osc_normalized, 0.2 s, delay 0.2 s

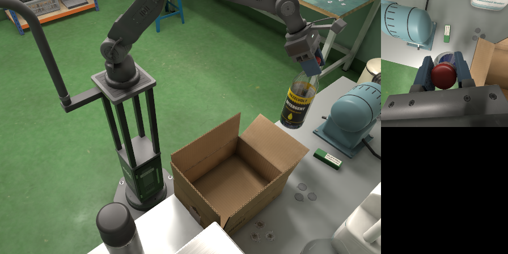R 564 320 1140, 58 23 -78, 37 -93 0, 34. Camera 867 -368 1621, -52 43 -74, 63 78 0

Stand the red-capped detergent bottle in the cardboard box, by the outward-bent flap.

[0.017, -0.166, 0.200, 0.005, -0.002, -0.014, 0.49]
